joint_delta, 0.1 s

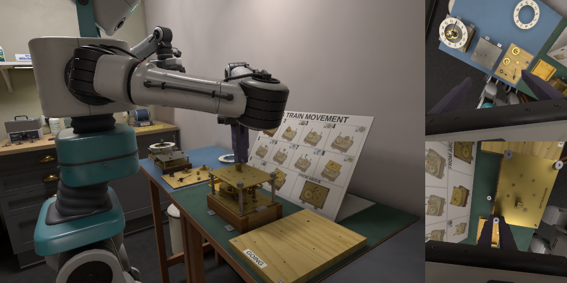R joints 72 39 -69 109 80 -104 155, 427 -160 134, 0 0 -100, -100 -3 0, 14. L joints 118 57 -87 117 -63 106 -78, 353 239 317, 0 0 -100, 61 -79 0, 128. Torso joints 390. Base. Camera 1 -772 357, 46 86 -21, 87 -49 -7

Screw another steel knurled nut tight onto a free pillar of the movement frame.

R493498507500495496600514
